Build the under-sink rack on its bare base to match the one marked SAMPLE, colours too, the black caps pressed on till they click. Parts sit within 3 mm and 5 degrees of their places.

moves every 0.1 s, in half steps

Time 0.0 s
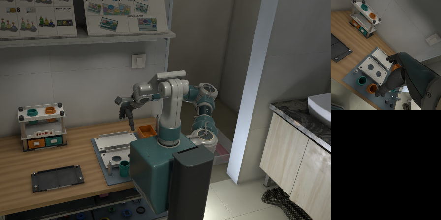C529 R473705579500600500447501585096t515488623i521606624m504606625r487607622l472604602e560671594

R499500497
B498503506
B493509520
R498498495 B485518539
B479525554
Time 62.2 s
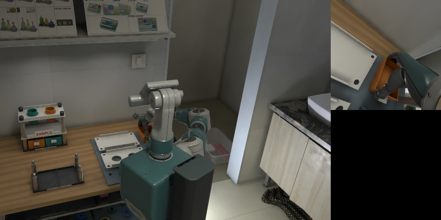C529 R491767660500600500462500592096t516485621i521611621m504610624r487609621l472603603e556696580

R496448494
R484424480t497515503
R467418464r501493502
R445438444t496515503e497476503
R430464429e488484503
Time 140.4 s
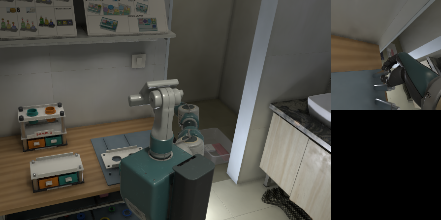C529 R509755680500600500519500598015t515532625i524561626m507562625r490541566l479539560e543693582

Rt500501500i500499500m499500500
Rt501506498i499498499m500499499r500500499l500501499
Rt501511496i499497498m500497498r500500497l501500497
Rt501512496i499495498m500495498l501500497
R500492496t501510497r500500497l501501497
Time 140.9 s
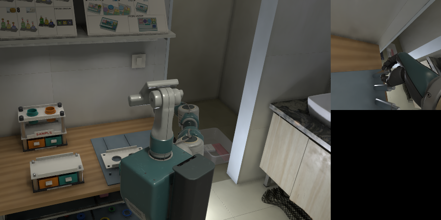C529 R509755680500600500519500598013t515534624i524561625m506562625r490540563l479539557e543693582

R500470496i499494498r500500497l501501497
R495446491t500509497r500500497
R473436471500494500500m500495498r500500497l500500498
R449442450500488500500
R428460435500482500500r500501497l500500498
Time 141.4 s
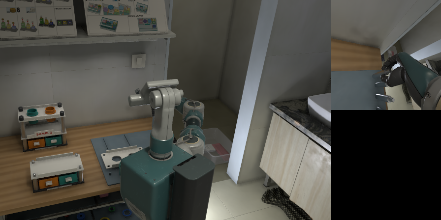C529 R502743674500600500514500599013t515534624i524561625m506562625r490540559l479540554e548688582

R416476427500480500500e514488497
R411484423500480500500e502490501
R411486423498480499500r499501498l500501499e490492502
R413486424498480499500e487496501
R413486424499480502500e484496502
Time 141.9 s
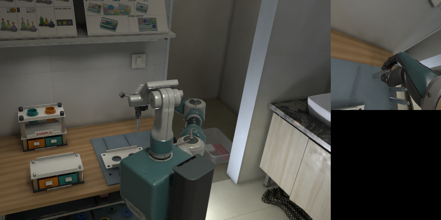C529 R480739656500600500496500600013t515534624i524561625m507562625r490542556l478541552e549685582

R413486424499480502500r500501499l500501499
R413486424500480500500
R413484424500478500500
R413486424500478500500
R413486424498480499500e454494502
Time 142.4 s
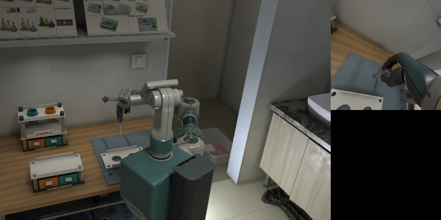C529 R457736637500600500478500597013t515534624i524561625m507562625r490543556l478542551e542685582

R412486426498480499500e449490502
R412484426500480500500e446492499
R413486424500480500500e445494496
R413486424500480500500
R413486424500480500500
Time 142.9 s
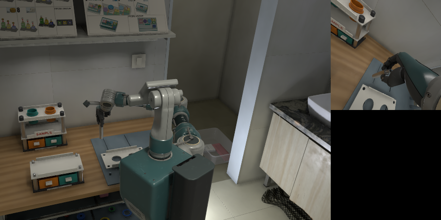C529 R434733618500600500461500592013t515534624i524561625m507562625r490543556l478542551e528682582

R413486424499480502500
R413486424499480502500
R415486425500480500500e432492482
R413486424500478500500e429492478
R412484426502478501500e428490474
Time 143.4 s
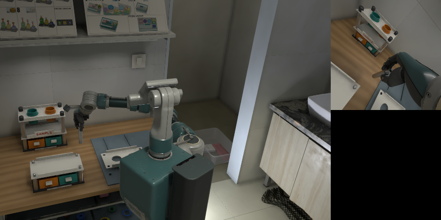C529 R411730599500600499444501583013t515534624i524561625m507562625r490543556l478542551e511681578

R413488424502480501500
R415484425500480500500
R413484424499480502500
R412486426499480502500
R413488424502480501500e421492447
